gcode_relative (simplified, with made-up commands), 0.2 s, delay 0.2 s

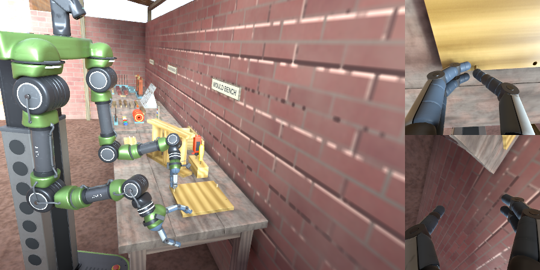R 554 -221 115, 82 30 -49, 17 69 70, 104, tips 0 -61 145, 12 60 147, -12 60 147. L 459 183 50, 2 -2 -100, 26 -97 2, 4, tips 0 9 143, 12 -12 147, -12 -12 146. Base. Camera 626 -1017 745, -3 95 -31, 99 6 8

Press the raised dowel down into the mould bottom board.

T1 G91 G1 X1.0 Y0.8 Z-0.5 A0.0 B0.0 C0.0 S104.2
T2 G91 G1 X1.5 Y0.7 Z19.3 A0.0 B0.0 C0.0 S12.5
T2 M100 (thumb) 0.0 2.1 0.6
